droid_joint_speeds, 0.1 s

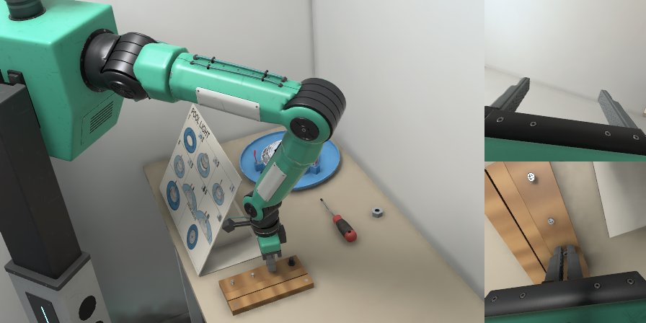R joints 28 87 -106 118 21 -34 125, 154 -480 37, 1 -1 -100, 79 61 0, 7. L joints -13 6 -31 129 69 -23 28, 412 -59 407, 57 -78 27, 14 -23 -96, 110. Torso joints 898. Base. Camera -864 -1083 1202, 69 44 -58, 47 -88 -10

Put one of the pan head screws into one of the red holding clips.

[0.04, 0.34, 0.08, 0.30, 0.20, -0.03, -0.26, 1.00, 0.00, 0.00, 0.00, 0.01, 0.00, 0.00, 0.00, 0.00, -0.001, 0.000, 0.000, 0.00]
